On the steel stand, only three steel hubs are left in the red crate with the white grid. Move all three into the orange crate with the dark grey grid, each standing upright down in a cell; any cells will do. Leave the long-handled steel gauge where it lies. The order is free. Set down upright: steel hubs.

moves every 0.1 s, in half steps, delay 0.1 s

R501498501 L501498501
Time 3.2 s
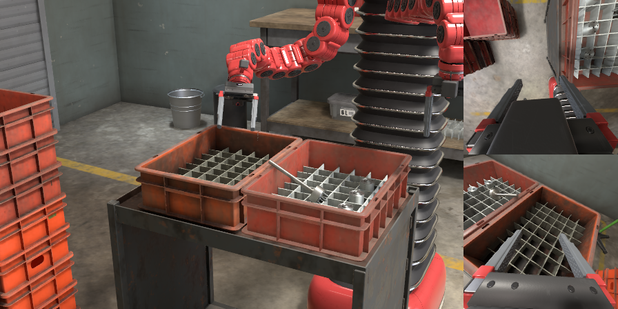C521 R501631649492558419401490502080e524607749 L624620591500600500413500549080e622548641

R508498488
R520498467
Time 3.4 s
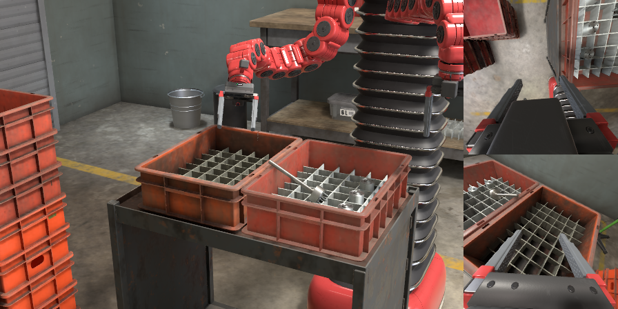C521 R501631649492558419400490502080e524607749 L624620591500600500413500549080e622548640

R537498439499502499500
R553500416
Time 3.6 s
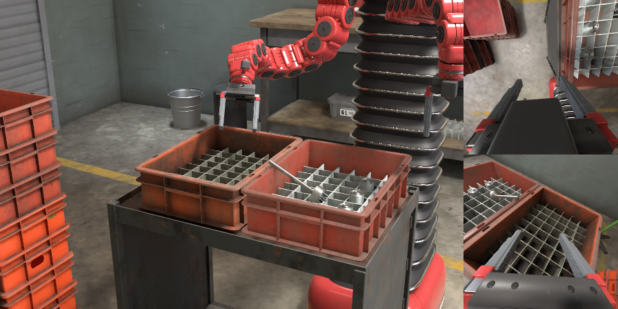C521 R503631644493558419400491503080e525607745 L624620591500600500413500549080e622548640

R566502403497502497500
R574502397497502497500
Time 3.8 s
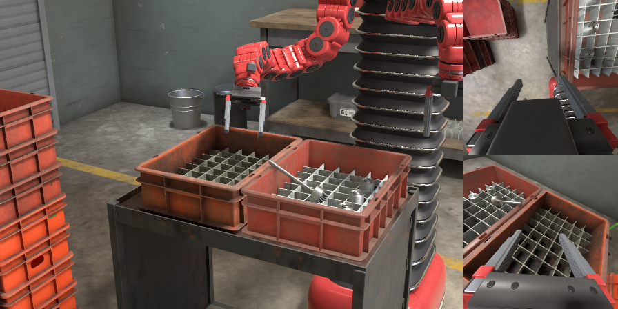C521 R510632633493557418400492503080e527607738 L624620591500600500413500549080e622548640

R578500395497504497500
R579500394497506497474e554508400
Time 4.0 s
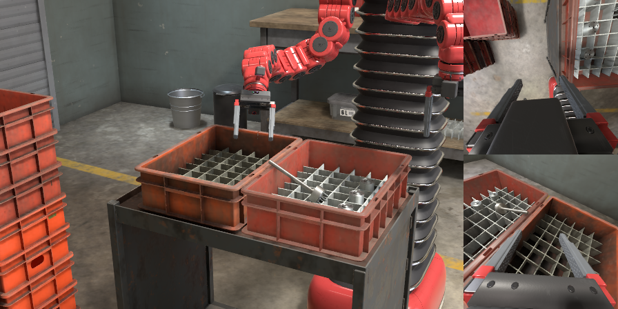C521 R515632626493557418400493504080e530607730 L624620591500600500413500549080e622548640

R581500395496506499500e562512397
R585500396494506497500
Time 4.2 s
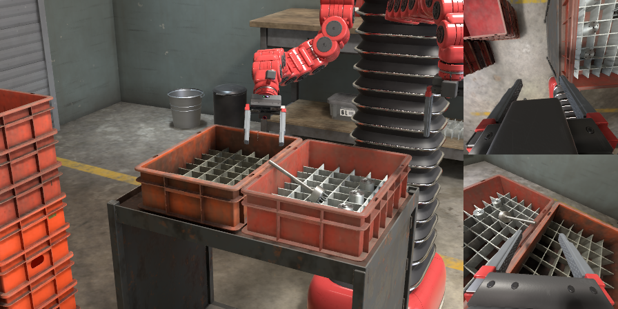C521 R522633617492556417400494505063e535608721 L624620591500600500413500549080e622548641

R587498398494506497500
R585500399496506496500
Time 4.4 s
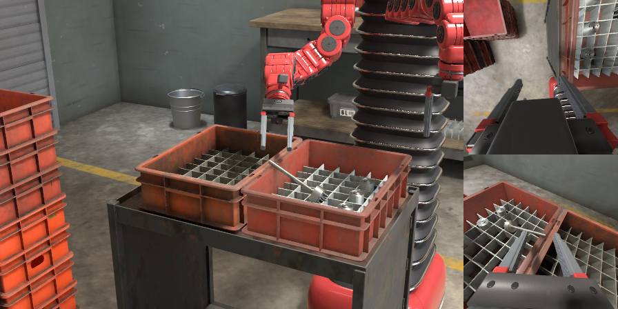C521 R529633607492555417400495507054e541609712 L624620591500600500413500549080e622548641

R587500400496504496500
R587500403497504497500
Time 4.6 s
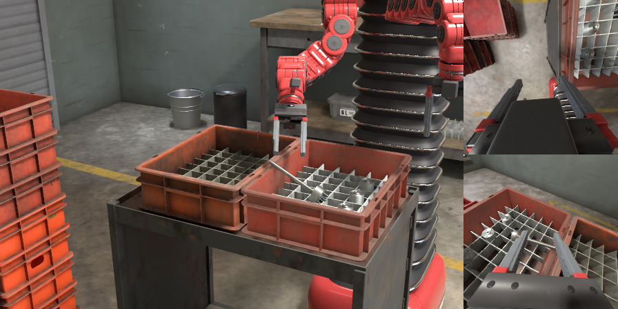C521 R537633598492554416400497508054e548608704 L624620591500600500413500549080e622548641

R590498403496504499500
R593506406496506499500
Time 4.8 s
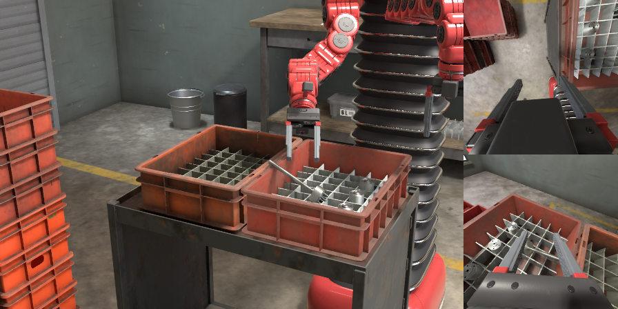C521 R544633589492553416400498509054e556607696 L624620591500600500413500549080e622548641

R591508407496506499500e617462409
R586512413496506499500
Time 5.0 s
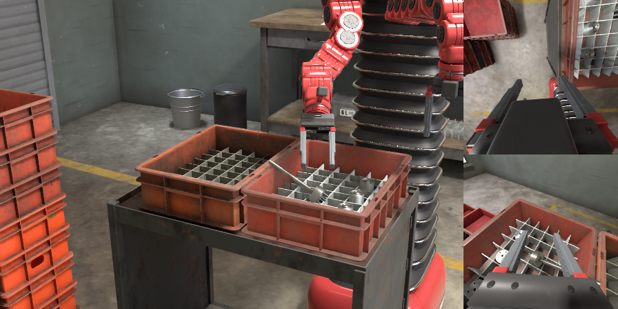C521 R552635580491552415400499510054e565605688 L624620591500600500413500549080e622548641

R572520431
R555534453e581466442
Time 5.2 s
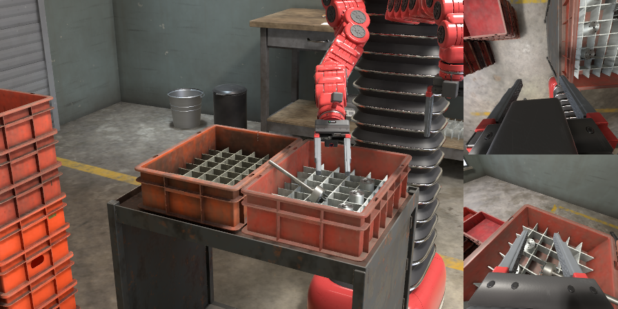C521 R559636573491551415401500511054e574601681 L624620591500600500413500549080e622548641

R532532475e552476461
R515518492
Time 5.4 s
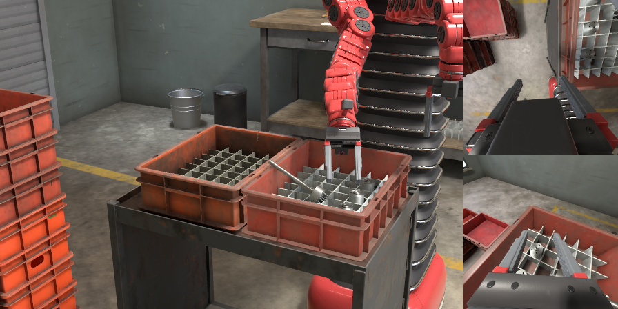C521 R563640570491551415401500511054e580599677 L624620591500600500413500549080e622548641

hold
R500494503
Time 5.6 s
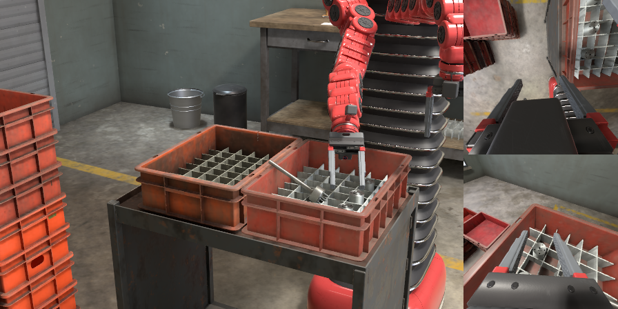C521 R563641569490551415401500511054e581598677 L624620591500600500413500549080e622548641

R500496503
hold
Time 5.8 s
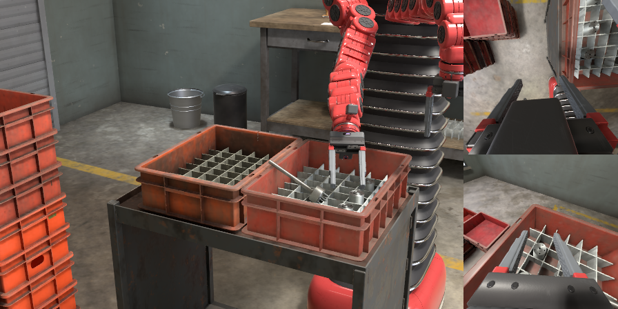C521 R563640569490551415401500512054e581598677 L624620591500600500413500549080e622548641

R500510503
R497528503e500504489
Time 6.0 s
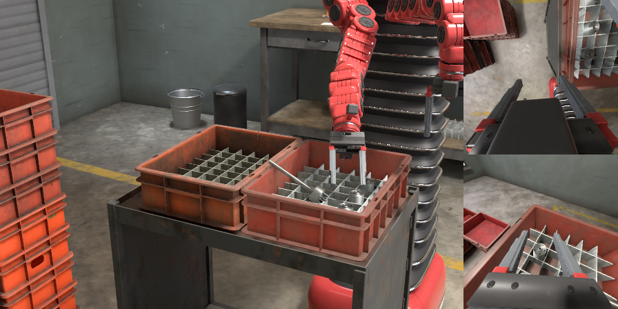C521 R564641569490551415401500512054e581598676 L624620591500600500413500549080e622548640

R496550504501500499500e498504485
R495564506e495510482
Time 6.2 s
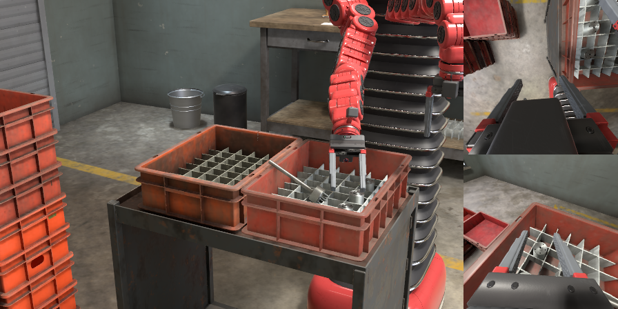C521 R563645569490552415401500512054e581599676 L624620591500600500413500549080e622548641

R497560503e489514485
R499550504
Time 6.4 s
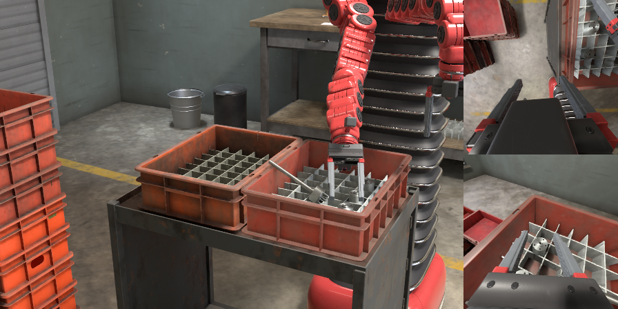C521 R563652570490552415401500512054e581600674 L624620591500600500413500549080e622548641

R500526503
hold
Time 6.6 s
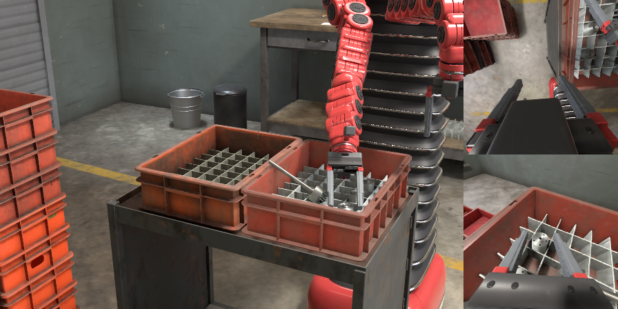C521 R563655569490552415401500512054e580601673 L624620591500600500413500549080e622548641

R500502506
R500496503500500500466
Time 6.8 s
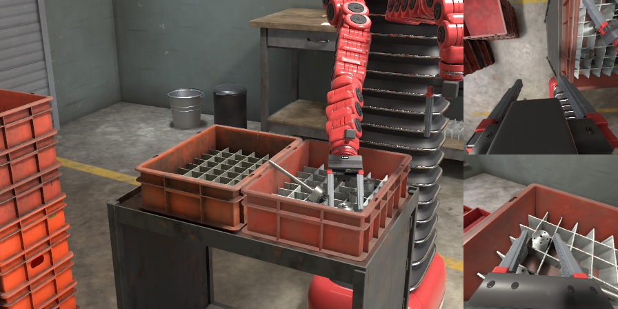C521 R563655569490552415401500512054e580602673 L624620591500600500413500549080e622548641

hold
hold
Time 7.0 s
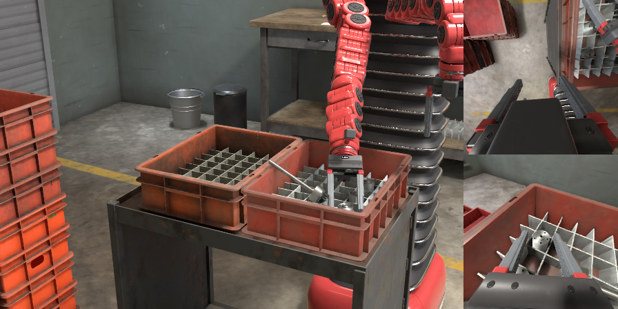C521 R563655569490552415401500512050e580601673 L624620591500600500413500549080e622548641

R500498506
hold
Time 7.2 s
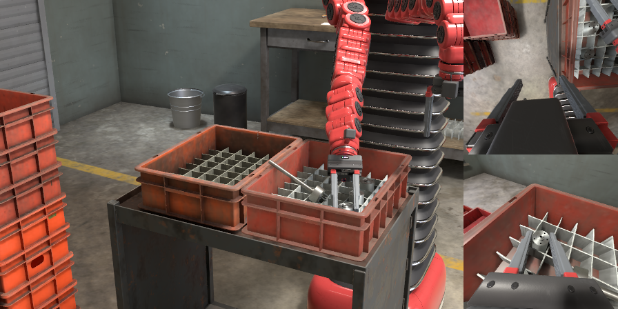C521 R563655569490552415401500512035e580601673 L624620591500600500413500549080e622548641

hold
hold
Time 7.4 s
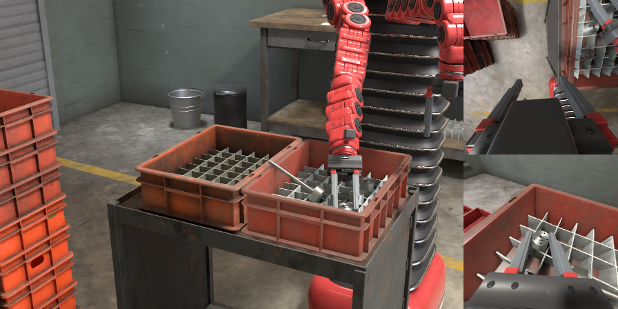C521 R563655569490551415401500512035e580602673 L624620591500600500413500549080e622548641

hold
R500486506
R499474504
